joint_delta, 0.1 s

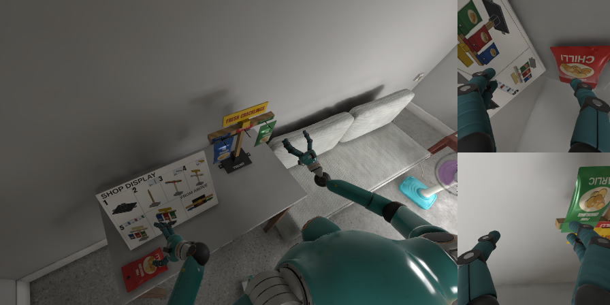R joints 40 40 -49 92 -84 -35 39, 622 -118 214, 89 36 28, -37 93 -1, 112, tips 0 -65 146, 12 64 147, -12 64 147. L joints -28 55 8 137 -1 -85 31, 247 552 95, 37 67 -65, -91 14 -38, 122, tips 0 70 145, 12 -69 147, -12 -69 147. Torso joints 469. Base. Camera 43 382 968, 56 -16 -81, -16 -98 9

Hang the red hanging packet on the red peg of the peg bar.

R500500500500501500499500t500499500i500501500m500500500 L475513590491651489477499t500500500i500500500m500500500 B500500500
